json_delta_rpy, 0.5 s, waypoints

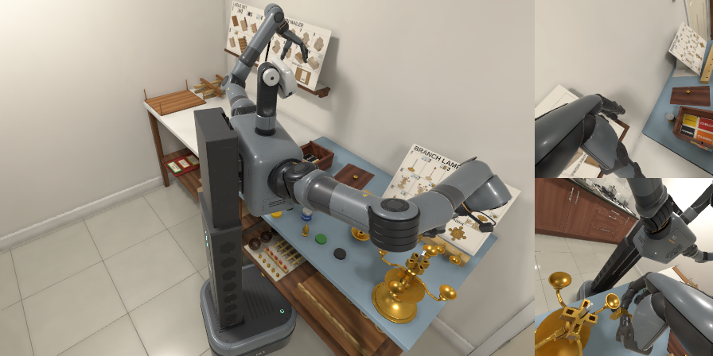R 400 -395 284, -1 1 -100, -76 65 2, 0, tips 17 35 107, 25 55 109, 6 45 63, -14 42 57. L 400 549 496, 1 0 -100, -98 20 -1, 96, tips 17 13 122, 29 -106 123, 6 -107 125, -18 -107 121. Base. Camera -265 -772 966, 31 71 -63, 93 -36 5

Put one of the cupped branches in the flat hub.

{"right": {"position": {"x": -1.0, "y": -4.4, "z": -15.6}, "rotation": {"roll": -0.6, "pitch": 0.4, "yaw": 4.0}, "thumb": {"thumb_x": 5.0, "thumb_y": 18.0, "thumb_z": -10.0}, "index": {"index_x": -1.0, "index_y": -19.0, "index_z": -15.0}, "middle": {"middle_x": 0.0, "middle_y": 0.0, "middle_z": -0.1}, "ring": {"ring_x": 0.2, "ring_y": -0.8, "ring_z": 0.5}}, "left": {"position": {"x": -0.5, "y": -0.2, "z": 0.2}, "rotation": {"roll": 0.0, "pitch": 0.1, "yaw": 0.0}, "thumb": {"thumb_x": 0.0, "thumb_y": -0.1, "thumb_z": 0.0}}, "base": {"forward": 0.2, "left": 0.0, "turn_left": 0.0}}
